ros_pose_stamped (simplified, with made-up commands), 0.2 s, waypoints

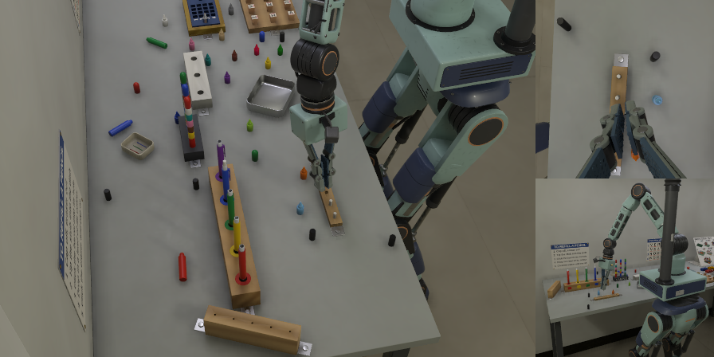R 366 266 857, -6 20 -98, 96 28 0, 5. Base. Camera 696 1126 1921, -16 -63 -76, -97 24 0
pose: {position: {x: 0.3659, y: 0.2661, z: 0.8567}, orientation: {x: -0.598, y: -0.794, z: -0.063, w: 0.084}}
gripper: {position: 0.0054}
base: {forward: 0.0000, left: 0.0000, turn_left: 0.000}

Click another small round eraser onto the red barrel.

pose: {position: {x: 0.3976, y: 0.2944, z: 0.8867}, orientation: {x: -0.623, y: -0.776, z: -0.061, w: 0.080}}
gripper: {position: 0.0000}
base: {forward: 0.0000, left: -0.0001, turn_left: 0.000}
